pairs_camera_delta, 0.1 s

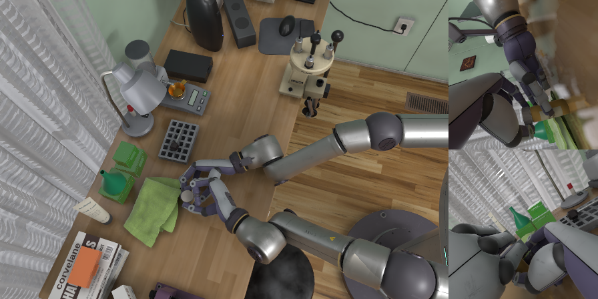R -94 133 1028, -49 87 -5, -85 -47 24, 23, tips 16 30 137, 24 70 137, 5 69 137, -11 28 71. L -97 123 987, -91 8 40, -2 97 -24, 8, tips 17 -28 136, 24 -70 137, 6 -35 94, -11 -30 84. Camera 1025, -7 -40 -91

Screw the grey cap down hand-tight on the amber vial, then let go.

R: position x=+0 y=+0 z=+1 rotation rx=+0.0 ry=+0.1 rz=-0.1 grip=-15 thumb thumb_x=+0 thumb_y=+21 thumb_z=-6 index index_x=+0 index_y=-9 index_z=-2 middle middle_x=+0 middle_y=-11 middle_z=-5 ring ring_x=+0 ring_y=+0 ring_z=+0 | L: position x=-1 y=-1 z=-1 rotation rx=+1.6 ry=+3.9 rz=+10.8 grip=-8 thumb thumb_x=+1 thumb_y=-13 thumb_z=-3 index index_x=-1 index_y=+15 index_z=-4 middle middle_x=+0 middle_y=+2 middle_z=-5 ring ring_x=+0 ring_y=+1 ring_z=-5
